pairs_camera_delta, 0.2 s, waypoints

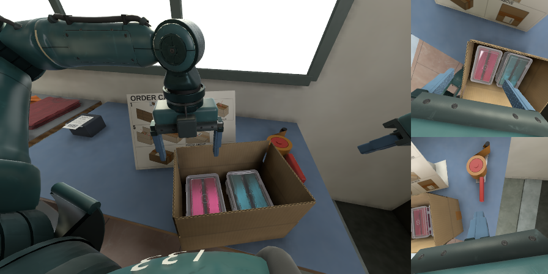R 382 27 349, -17 43 89, 98 -1 19, 0. L -36 35 339, 0 78 62, 99 -7 10, 110. Base. Head 23 39. Camera 491, 0 -78 -63

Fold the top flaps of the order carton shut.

R: position x=-21 y=-1 z=+5 rotation rx=+3.0 ry=-12.9 rz=-7.9 grip=+1 | L: position x=+0 y=+0 z=+0 rotation rx=+0.0 ry=-0.2 rz=-0.3 | base forward=+0 left=+0 turn_left=+0.0 | head pan=-0.2 tilt=+0.0
